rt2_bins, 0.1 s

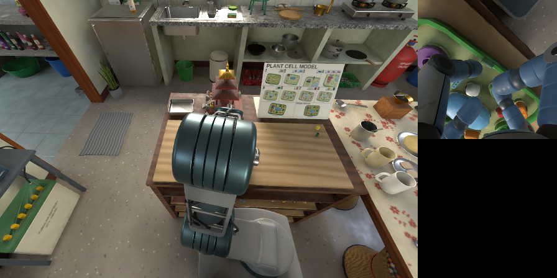R 355 92 103, 2 -4 -100, 12 99 -3, 25, tips 0 -22 158, 21 0 125, 0 22 158, -21 0 125. Base. Camera 14 163 741, 60 0 -80, 0 -100 0

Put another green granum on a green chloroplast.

0 128 129 128 119 119 99 214 128 128 128 128 128 128 128 128 128 128 128 128 128 128 128
